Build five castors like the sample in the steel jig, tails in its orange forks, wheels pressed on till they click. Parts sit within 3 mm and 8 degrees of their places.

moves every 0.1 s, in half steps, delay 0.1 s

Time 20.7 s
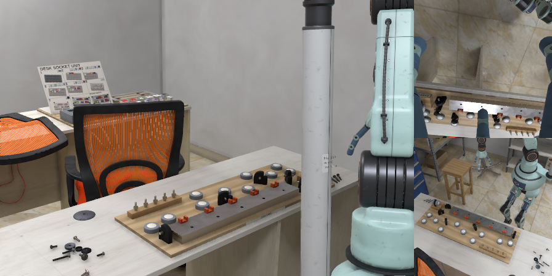C518 R628614576500600501407500464142t500418647i571541647m429541647e601503509

hold
B502498502
B507495506
B514489511
B521484516
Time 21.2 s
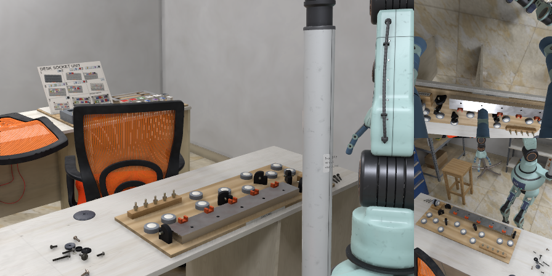C518 R627614578500600501407500463142t500418647i571541647m429541647e601503510

B527479522
B533475526
B538472530
B542469533
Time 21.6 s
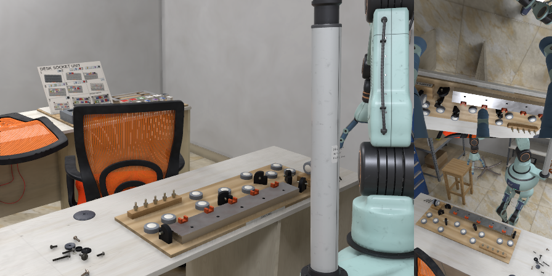C518 R625614596500600501410500457142t500418647i571541647m429541647e603503524

B543467535
B546465536
B546466536
B545467536
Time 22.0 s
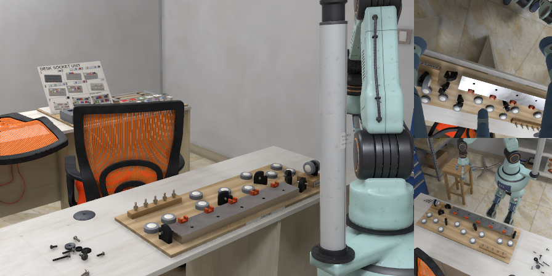C518 R617614626500600501416500446142t500418647i571541647m429541647e604503555

B543468534
B540470532
B536473529
B531476525
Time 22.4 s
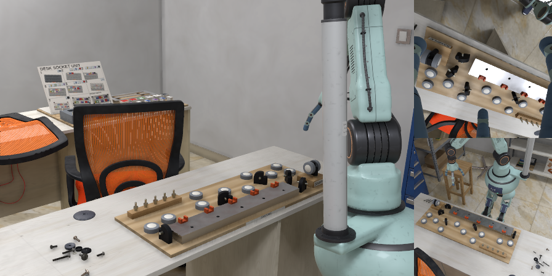C518 R609614647500600500421500439142t500418647i571541647m429541647e603503572

B526480521
B519486515
B512491510
B505496505
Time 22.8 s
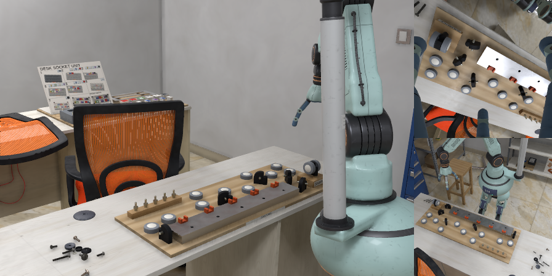C518 R603614660500600500425500434142t500418647i571541647m429541647e600503587

hold
hold
hold
hold
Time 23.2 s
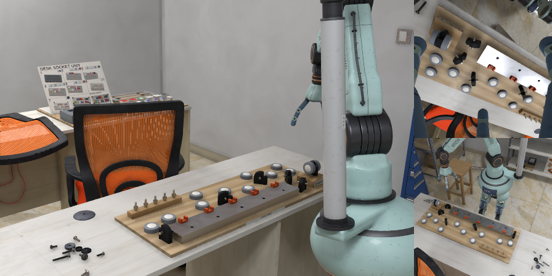C518 R602614660500600501425500434142t500418647i571541647m429541647e600503588

R490504498500502500500t500503500i497498500m503498500
R477508493500506500500t500512500i490494500m510494500
R459512487500512500500i490494500m510494500
R440518483500518500500t500510499i491495499m509495499
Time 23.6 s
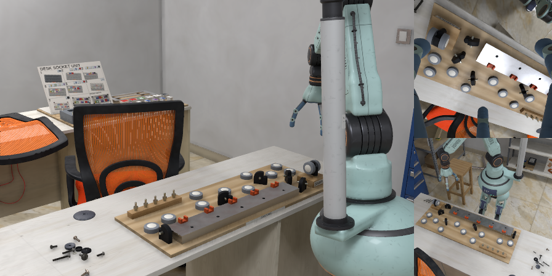C518 R599615659500600500423500436132t500426647i564537647m436537647e599503588

R422522477500522500500t500507499i491495499m509495499
R412526473500524500500t500506500i490495500m510495500
R407528471501526502500t500505500i489494500m511494500
R404530470501528502500t500506500i489494500m511494500
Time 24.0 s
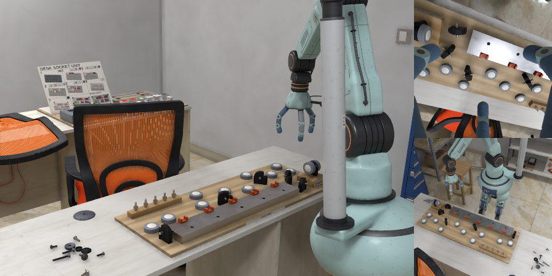C518 R581620654501600501413501451108t500435646i553531647m447531647e595504588

R407530471499528503500t500507500i490494500m510494500
R407528471499528503500t500508500i490494500m510494500
R405528472501528502500t500509500i490494500m510494500
R407528471501526502500t500509500i490494500m510494500
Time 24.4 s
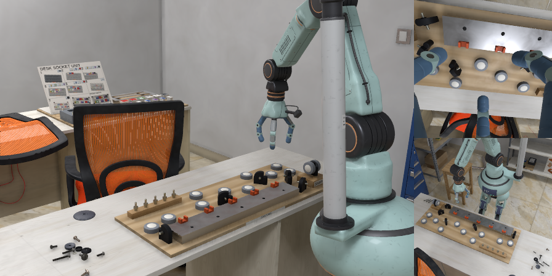C518 R560627648500600501404501471084t500444646i540524647m460523647e588506589

R407530471499526503500t500509500i490494500m510494500
R405530472499526503500t500512500i490494500m510494500
R405530472499528503500t500512500i490494500m510494500
R407528473501528502500t500512500i490494500m510494500
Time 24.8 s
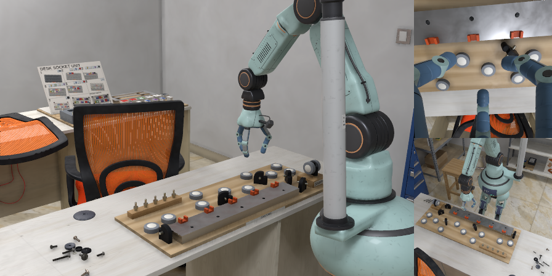C518 R539633641500600501400500491057t500457646i529517647m471517647e579510592

R407528471501526502500t500512500i489494500m511494500
R405530472499526503500t500512500i489494500m511494500
R407530473499528503500t500512500i495497500m505497500
R405530472499528503500t500512500i496497500m504497500
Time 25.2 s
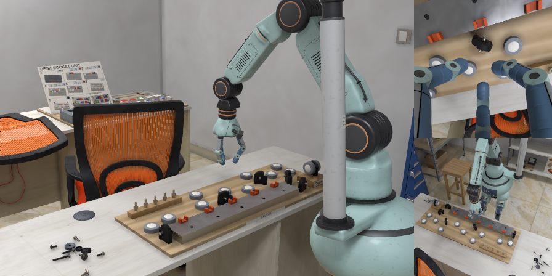C518 R518640635500600501401500511029t500472647i517510647m483510647e567516594

R407528471501526502500t500504500i498499499m502499499
R407528473501526502500t500507497i486492494m514492494
R405530472499528503500t500504500i499500500m501499500
R409528472499526503500t500510496i489494494m511494494
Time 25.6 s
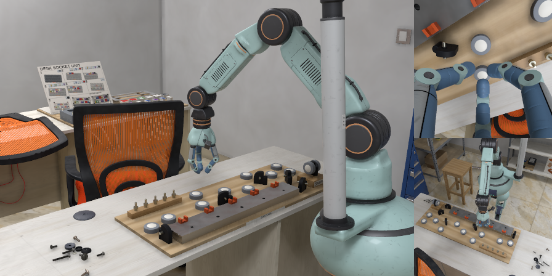C518 R497646628500600501405500532011t500481645i509505644m491505644e554525594

R413528475501526502500t500519491i481489486m519489486
R415526476501526502500t500499501i505503502m495503502
R417526475499524503500t500494504
R420526476499522503500
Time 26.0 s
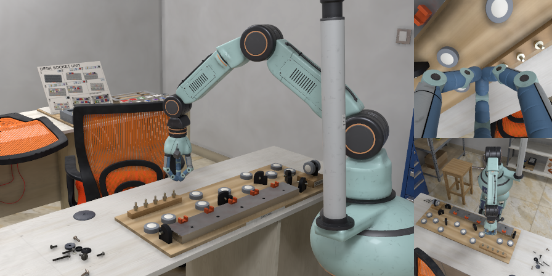C518 R478652622500600501413500550003t500489644i508504643m492503643e542536593

R424524476501522502500
R424524476501522502500
R424524476501522502500
R425524478501520502500
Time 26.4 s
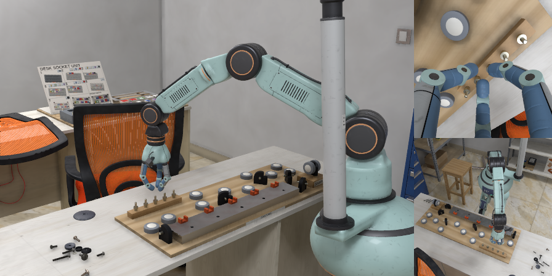C518 R461657617500600500423499564016t500484646i514508646m486508646e532549590

R433522481501518502500
R447518484501516502500
R462512488499512503500
R475508493499506503500
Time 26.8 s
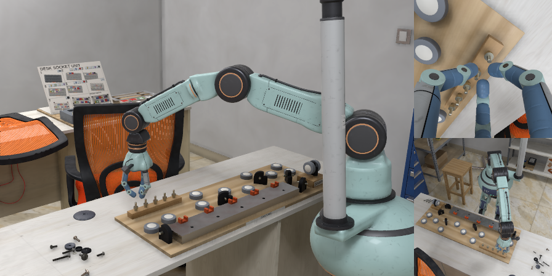C518 R447661613499600501433499574016t500484646i514508646m486508646e524564587

R489504496
hold
R500500500
hold
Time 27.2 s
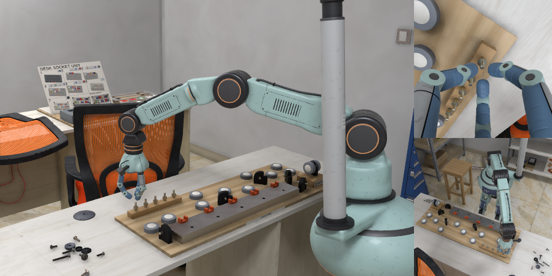C518 R445662612498600500434499575016t500484646i514508646m486508646e523568587

hold
R501508502
R502516504
R502526504500502500500
R502532504
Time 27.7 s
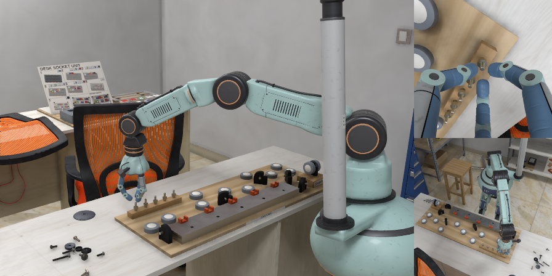C518 R445665613498600500434499575016t500484646i514508646m486508646e522569587

R501528502
R502518499
R500508500
R500502500
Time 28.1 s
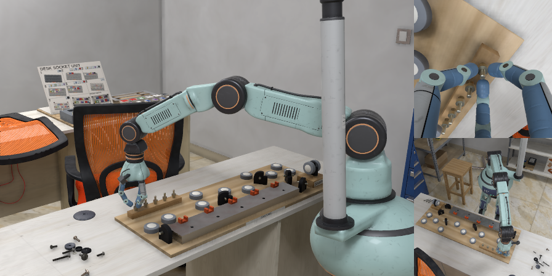C518 R445670613498600500434499575016t500484646i514508646m486508646e522573587

hold
hold
Rt500505500i496498500m504498500
hold
Rt500505500i496498500m504498500
